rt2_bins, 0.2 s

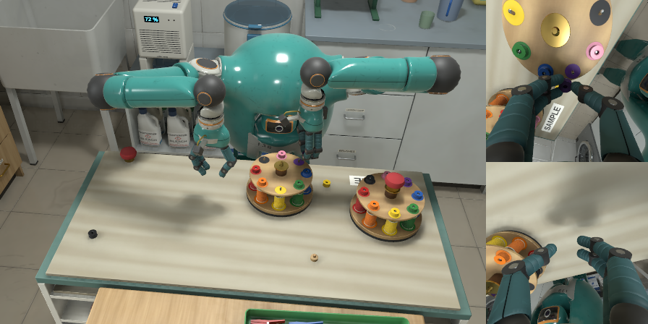R 421 -200 112, 0 0 -100, -38 -93 0, 31, tips 0 -25 145, 12 23 146, -12 23 147. L 370 42 126, 0 0 -100, -97 -23 0, 10, tips 0 14 145, 12 -13 146, -12 -14 146. Base. Camera 1326 -158 920, -76 3 -65, 3 100 1

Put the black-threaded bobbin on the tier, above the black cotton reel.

0 143 93 121 128 128 128 192 128 128 128 128 128 128 128 128 128 123 120 128 127 129 135 255 128 128 128 128 128 128 128 128 128 128 128 128
